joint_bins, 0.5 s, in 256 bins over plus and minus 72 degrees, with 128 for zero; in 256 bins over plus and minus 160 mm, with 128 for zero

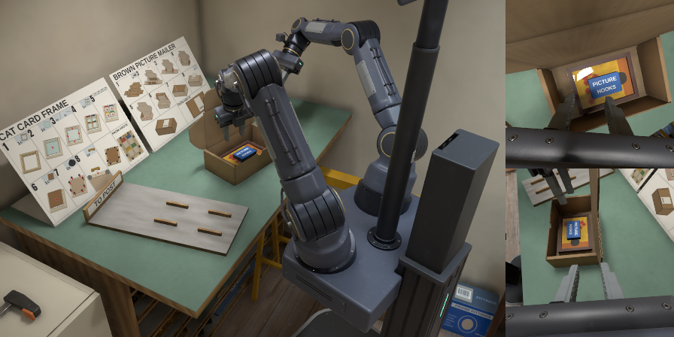R joints 5 44 -23 54 39 94 -113, 584 -248 1079, 0 71 -71, 100 0 0, 30. L joints -28 40 -5 86 -14 49 12, 529 2 1016, 19 -18 -97, -35 -93 10, 42. Torso joints 539. Base. Camera -393 897 1803, 56 -59 -58, -73 -68 0

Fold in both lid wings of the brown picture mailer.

128 128 128 128 128 128 128 71 178 113 162 137 147 123 40 69 128 128 128 128
